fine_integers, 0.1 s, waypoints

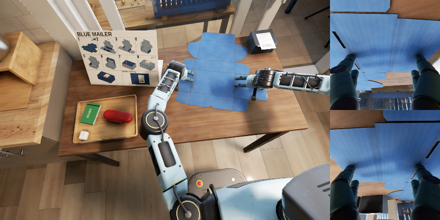R 593 -185 23, 44 -14 -89, 30 95 0, 112, tips 18 -66 131, 19 66 131, -19 66 131, -19 -66 131. L 705 168 23, 44 -14 -89, 30 95 0, 112, tips 18 67 131, 19 -66 131, -19 -66 131, -19 66 131. Base. Camera 137 237 859, 41 5 -91, -11 -99 -10
59317,-18503,2319,4074,26370,-953,11170,1807,-6640,13091,1857,6594,13108,-1857,6570,13121,-1857,-6570,13121,70467,16789,2317,4017,26394,-1000,11170,1815,6657,13086,1857,-6621,13098,-1857,-6610,13104,-1857,6608,13104,0,0,0

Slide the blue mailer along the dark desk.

58705,-18530,1739,4147,26456,-1062,11170,1857,-6583,13116,1857,6567,13122,-1857,6567,13122,-1857,-6567,13122,69329,16929,1822,4037,26430,-1012,11170,1856,6607,13106,1857,-6609,13104,-1857,-6609,13104,-1857,6608,13104,20,53,-5
